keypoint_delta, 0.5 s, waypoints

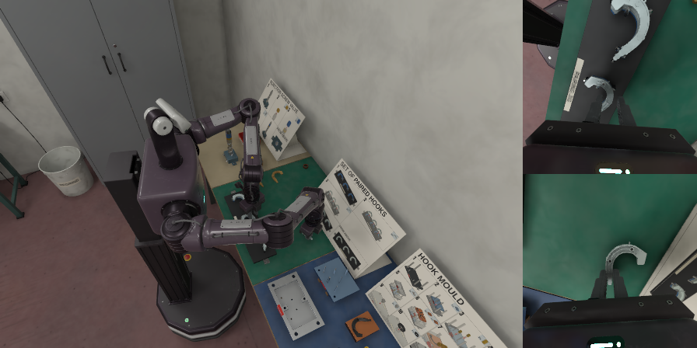R 214 1180 691, 0 100 1, 65 -1 76, 11. L -39 1161 792, 1 100 0, 75 0 66, 26. Base. Camera 1207, 0 74 67, 100 0 0

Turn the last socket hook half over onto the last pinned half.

R477425464527478620512462600 L546424559488490389474469417 B500500500
